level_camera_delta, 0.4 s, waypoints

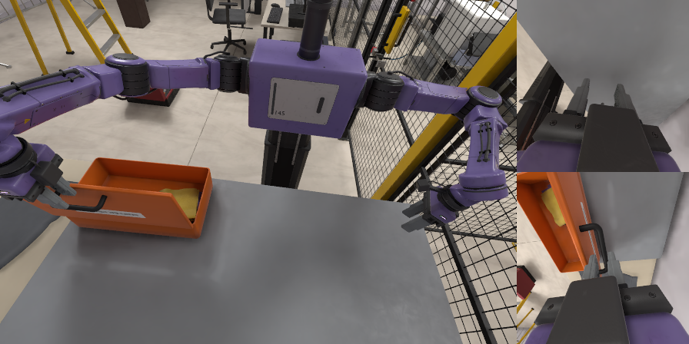R -395 444 269, 0 100 7, -8 7 -99, 21. L 480 625 329, -30 95 4, -45 -11 -88, 48. Base. Camera 1657, 4 78 62, 100 -4 0

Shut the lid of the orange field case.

R499552500506500499500 L500500500500500500499
